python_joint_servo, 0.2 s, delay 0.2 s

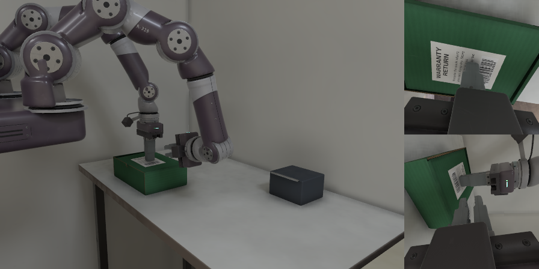R joints 34 48 54 64 -118 -84 -77, 396 -182 136, 14 97 -22, 4 22 98, 12. L joints -34 44 28 80 0 28 25, 415 -53 87, -1 1 -100, -16 -99 -1, 0. Torso joints 779. Base. Camera -229 -904 375, 71 67 -19, 69 -73 0
right.servo_j([0.600, 0.845, 0.936, 1.110, -2.065, -1.464, -1.337])
right.gripper.move(0.012)
left.servo_j([-0.599, 0.761, 0.488, 1.403, -0.005, 0.495, 0.442])
left.gripper.move(0.000)
torso.move(0.779)
base.move(0.000, 0.000, 0.000)

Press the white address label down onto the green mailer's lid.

right.servo_j([0.598, 0.842, 0.938, 1.112, -2.064, -1.463, -1.338])
left.servo_j([-0.662, 0.809, 0.459, 1.342, 0.000, 0.538, 0.500])
left.gripper.move(0.003)
